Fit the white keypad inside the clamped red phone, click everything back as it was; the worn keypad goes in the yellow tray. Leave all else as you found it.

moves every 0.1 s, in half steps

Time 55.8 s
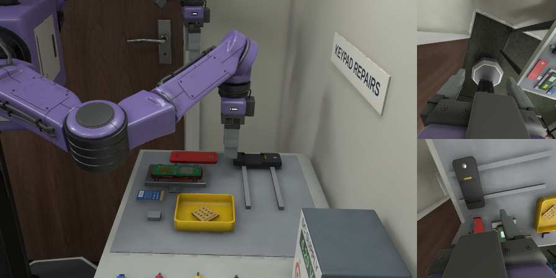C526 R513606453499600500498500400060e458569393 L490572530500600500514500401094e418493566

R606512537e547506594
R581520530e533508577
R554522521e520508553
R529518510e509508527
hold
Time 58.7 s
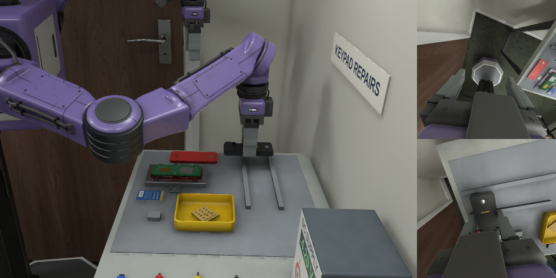C526 R522607456501600500498500400047e461570400 L490572530500600500514500401094e418493566

R380490459e443492404
R376498458e437492408
R376502458e432490413
R380508459e427490418
R386514460e426488426
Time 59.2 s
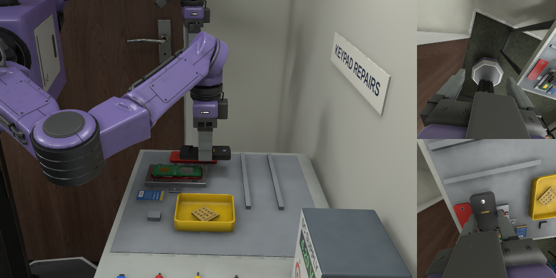C526 R500606448501600500498500400047e448568381 L490572530500600500514500401094e418493566

R409524469
R436532478
R467530490
R486524496
hold
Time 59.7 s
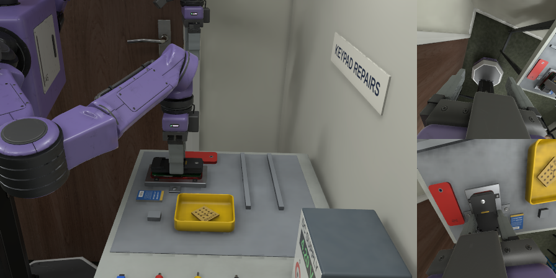C526 R485611443500600500498500400047e439567373 L490572530500600500514500401094e418493566

hold
hold
R500500500
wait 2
R500502500
R500504500
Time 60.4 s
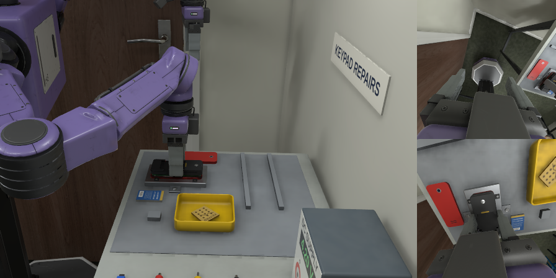C526 R484612443500600500498500400047e439568373 L490572530500600500514500401094e418493566

R500506500
hold
R500504500
hold
R500502500
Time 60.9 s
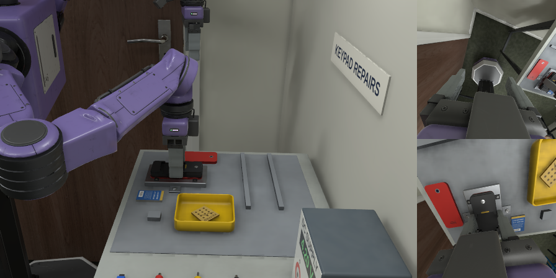C526 R484613443500600500498500400047e439568373 L490572530500600500514500401094e418493566

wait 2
R500506500
R500512500
R500516500
R500522500
R500528500
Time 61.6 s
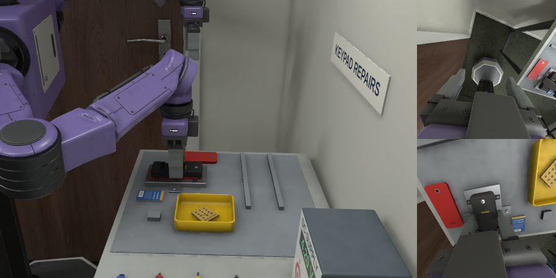C526 R484613443501600500498500400047e439568373 L489572530500600500514500401094e418493566

R500532500
R500532500
R500530500
R500520500
R500510500e498508500
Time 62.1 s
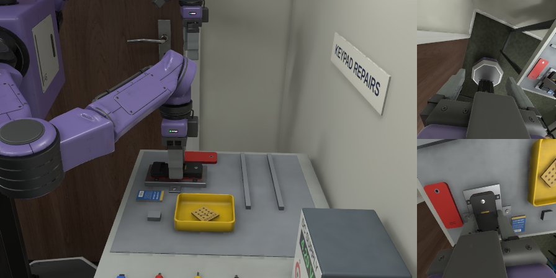C526 R484614443501600500498500400047e439568373 L489572530500600500514500401094e418493566

R500502500
R500498500
R500496500
hold
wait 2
R500496500502500502511
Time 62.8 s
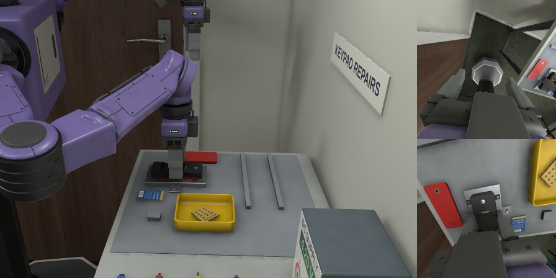C526 R484614443501600500498500400047e439568373 L490572530500600500514500401094e418493566

R500494500
hold
hold
hold
hold
hold
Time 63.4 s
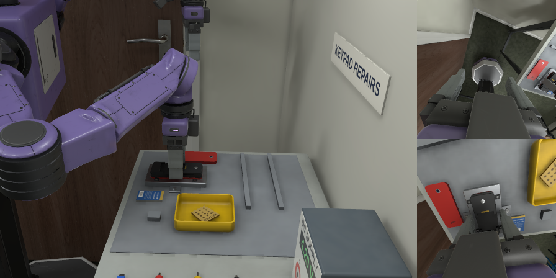C526 R484613443500600501498501400058e439568373 L490572530500600500514500401094e418493566

R500490502
R498480500
R492468487
R479462471
R463468443
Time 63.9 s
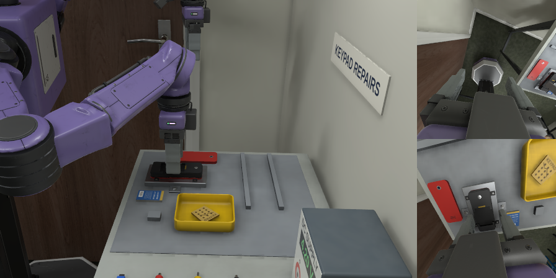C526 R483608440500600501498501400058e437565371 L490572530500600500514500401094e418493566

R449482423500500500488
R442506414
R447526421
R462540445
R480540469
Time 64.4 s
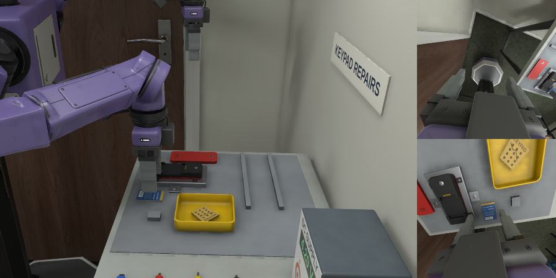C526 R472611425500600501498501400050e418556362 L489572530500600500514500401094e418493566

R492528487
hold
hold
R500500500
hold
hold
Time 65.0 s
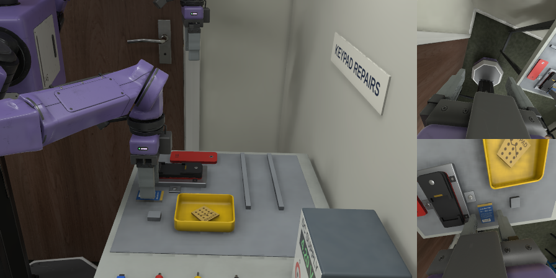C526 R472613424500600501498501400046e416555361 L490572530500600500514500401094e418493566

hold
hold
R500510500
R500518500
R500524500
R500522500
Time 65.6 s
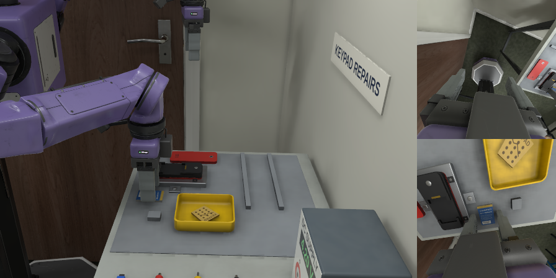C526 R472616424500600501498501400046e416556361 L490572530500600500514500401094e418493566

R500516500
R500508502498500500500
R500504500
hold
hold
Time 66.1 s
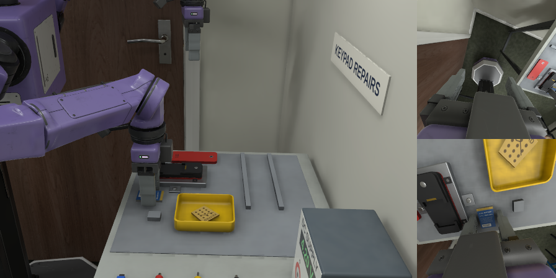C526 R472618424500600500498500400046e417556361 L490572530500600500514500401094e418493566

R498500500500500500483
hold
hold
hold
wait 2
R500490500
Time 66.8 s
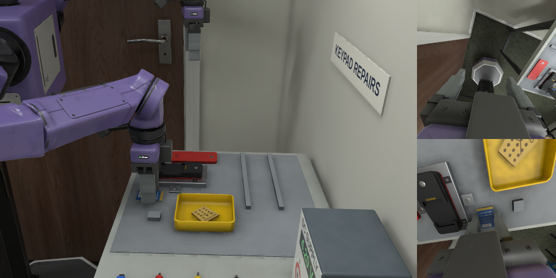C526 R472618424500600500498500400033e417556361 L490572530500600500514500401094e418493566

R500478502
R503460506
R508448513
R520444537
R533450560e579538532
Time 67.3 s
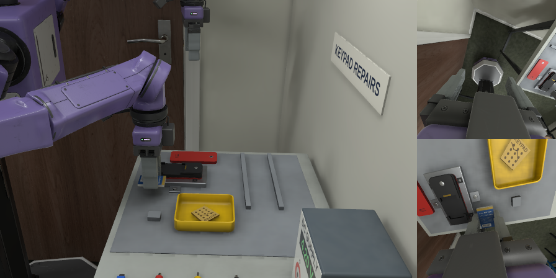C526 R473610426500600500498500400033e419556362 L490572530500600500514500401094e418493566

R542468582e599550545
R546490586e600554555
R539510573
R528520552
R515522528
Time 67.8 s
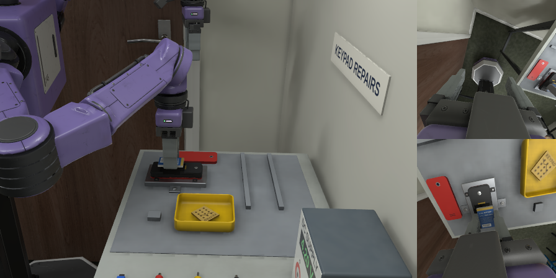C526 R482608442500600499498499400033e437566372 L490572530500600500514500401094e418493566

R504520513
hold
hold
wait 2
R500502500
R500504500
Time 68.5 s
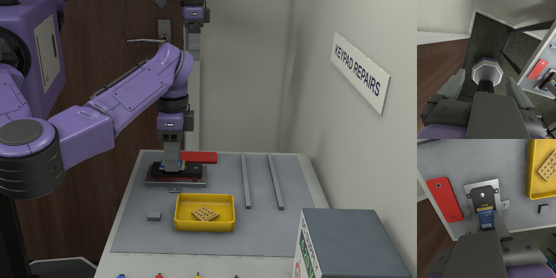C526 R482610443500600500498500400033e438567372 L490572530500600500514500401094e418493566

R500506500
R498506500
hold
R498504500
R500502500
hold
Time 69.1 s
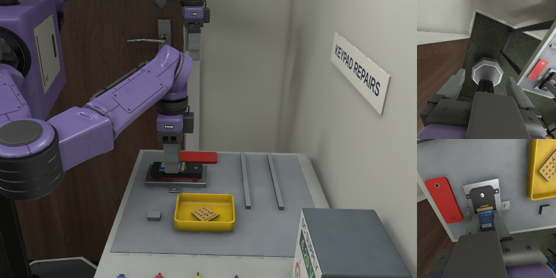C526 R482611443500600500498500400033e438568372 L490572530500600500514500401094e418493566

hold
R500506500
R500512500
R500516500
R500518500
hold
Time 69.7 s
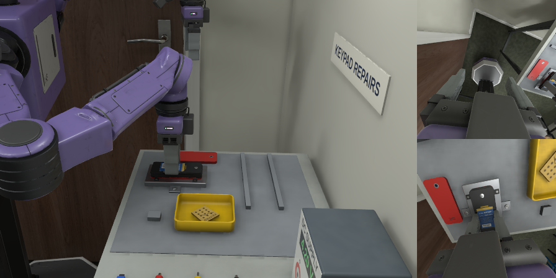C526 R482612443500600500498500400033e438568372 L489572530500600500514500401094e418493566

hold
R500510500
R500506500
R500502500
R500500500
hold
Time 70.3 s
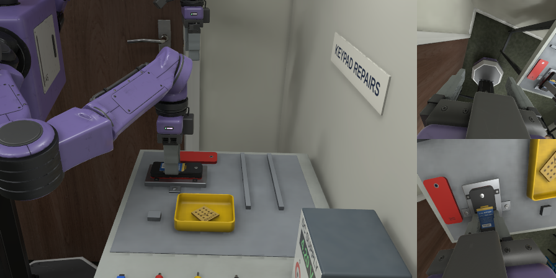C526 R482612443500600500498500400033e438568372 L490572530500600500514500401094e418493566

hold
hold
R500500500502500500511
hold
hold
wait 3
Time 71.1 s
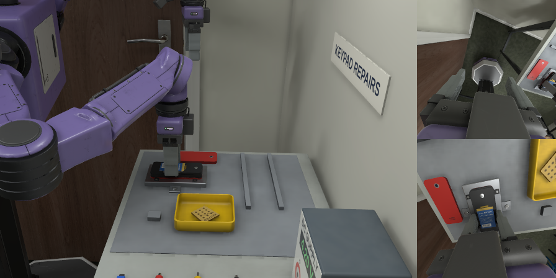C526 R482612443500600501498501400044e438568372 L490572530500600500514500401094e418493566

R500490500
R502480502
R508468517
R518466536e540504531
R532472566e566512556
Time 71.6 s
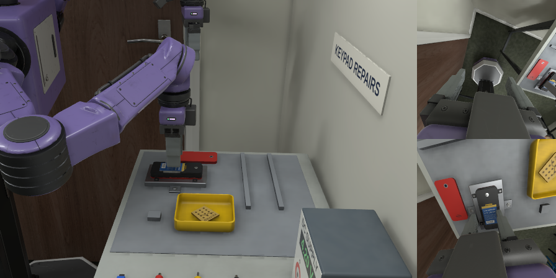C526 R484607446500600501498501400044e440567374 L489572530500600500514500401094e418493566

R544486588498500500516e579518576
R546508598e578522586
R543524592e563526580
R532536566
R517538538
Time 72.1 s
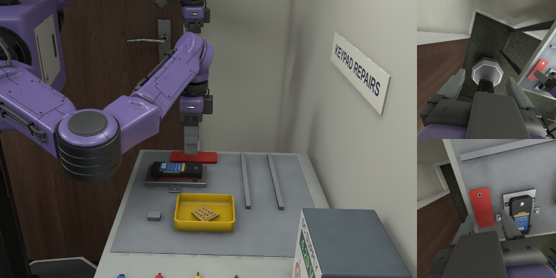C526 R492609463500600499498499400060e455571390 L490572530500600500514500401094e418493566

R508530515
R501516504
hold
hold
hold
R500510500
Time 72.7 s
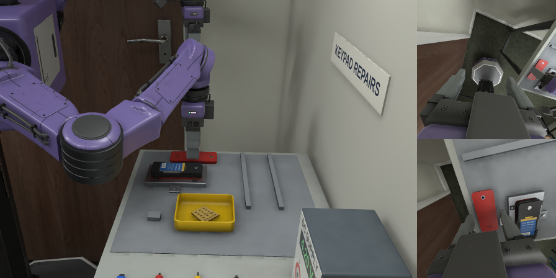C526 R493613465500600500498500400060e455573392 L490572530500600500514500401094e418493566

R500520500
R500526500
R500522500
R500516500
Re496512500
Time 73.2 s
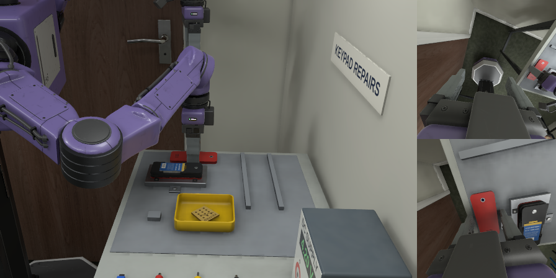C526 R493617465500600500498500400060e455575391 L490572530500600500514500401094e418493566

R500504500
hold
hold
R500500500500500500476
hold
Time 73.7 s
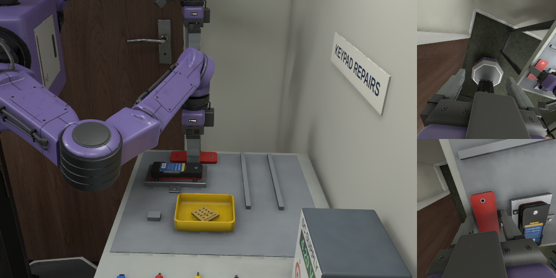C526 R493618465500600500498500400060e454576392 L490572530500600500514500401094e418493566

hold
hold
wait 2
R498490500
R498478500
R497460494
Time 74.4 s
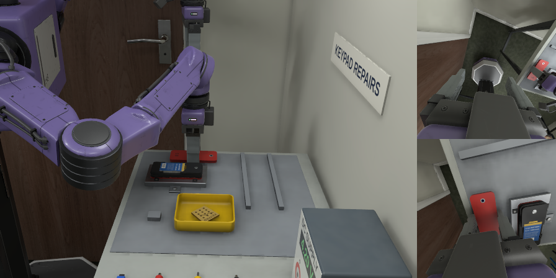C526 R493617465500600500498500400047e455575391 L490572530500600500514500401094e418493566

R494446483
R483444458e482470464
R472450430
R465470407
R462490401
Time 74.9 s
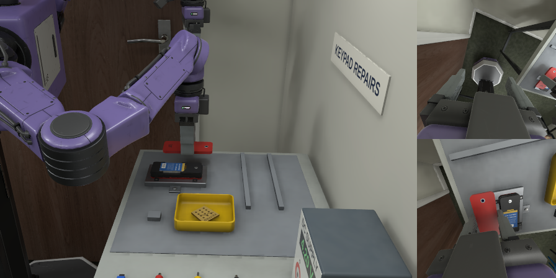C526 R490607457501600500498500400047e450569383 L490572530500600500514500401094e418493566

R466510415
R475522439e445498455
R486524466
R494520485
hold
